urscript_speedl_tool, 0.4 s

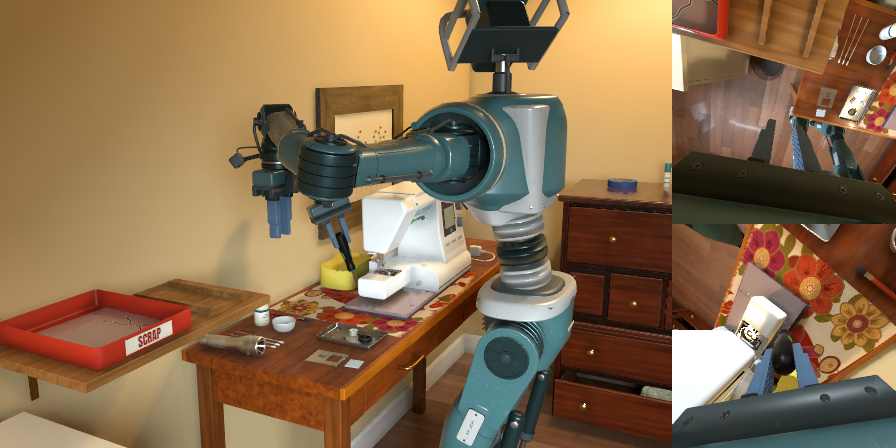R 8 437 1812, 33 94 2, -90 32 -30, 25. L -112 287 1286, 0 100 1, 48 0 88, 24. Base. Camera 1382, 0 21 98, 100 2 0

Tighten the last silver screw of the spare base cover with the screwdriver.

speedl(in_tool([-0.003, -0.002, 0.000, 0.00, 0.00, -2.07]), a=5) # right
rq_move(254) # right
speedl(in_tool([0.000, 0.000, 0.000, 0.00, 0.00, 0.00]), a=5) # left
rq_move(198) # left
set_base([0.000, 0.000, 0.000])
